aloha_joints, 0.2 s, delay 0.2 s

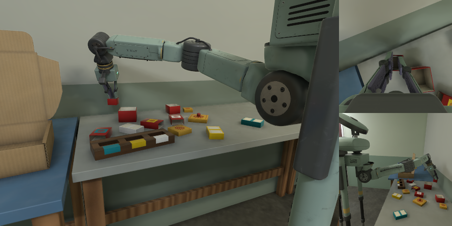R joints 6 105 -92 62 -105 92 -96, 909 219 102, 43 -23 -87, -49 -87 -1, 13. Torso joints 562. Base. Camera -1 411 245, 85 -46 -25, -47 -88 1
[0.103, 1.833, -1.600, 1.074, -1.834, 1.613, -1.683, 0.11, 0.562, 0.000, 0.000, 0.000]

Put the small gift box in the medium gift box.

[0.208, 1.845, -1.576, 1.138, -1.825, 1.755, -1.452, 0.12, 0.563, 0.000, 0.000, 0.000]
